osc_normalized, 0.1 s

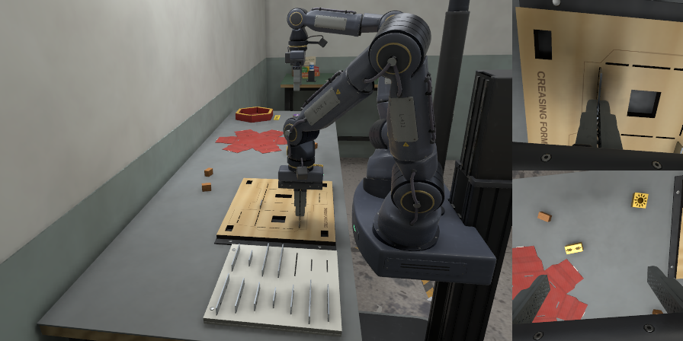R 374 -362 276, 0 0 -100, 0 100 0, 110. L 330 147 28, 0 0 -100, 100 0 0, 1. Base. Camera 281 1065 512, 16 -91 -37, -99 -17 -3

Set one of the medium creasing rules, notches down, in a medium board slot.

[0.000, 0.000, 0.000, 0.000, 0.000, 0.000, -1.00, 0.001, 0.002, -0.014, 0.000, 0.000, 0.000, 1.00, 0.000, 0.000, 0.000]
